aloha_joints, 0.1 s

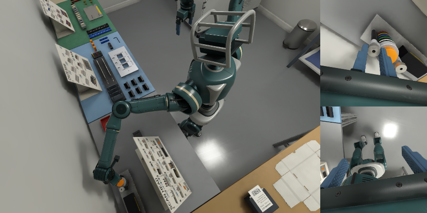R joints 153 35 -111 102 -38 99 -118, 324 -138 1352, 0 0 -100, 0 -100 0, 110. L joints 107 49 98 73 73 74 -26, 108 739 1030, 0 0 -100, -100 -6 0, 24. Torso joints 489. Base. Camera -145 578 2004, 32 -31 -90, -75 -66 -5
[1.870, 0.855, 1.709, 1.279, 1.268, 1.284, -0.448, 0.22, 2.675, 0.615, -1.929, 1.789, -0.655, 1.729, -2.060, 1.00, 0.489, 0.000, 0.000, 0.000]

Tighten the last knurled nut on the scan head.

[1.922, 0.857, 1.716, 1.286, 1.217, 1.251, -0.960, 0.17, 2.676, 0.617, -1.929, 1.790, -0.655, 1.730, -2.060, 1.00, 0.489, 0.000, 0.000, 0.000]
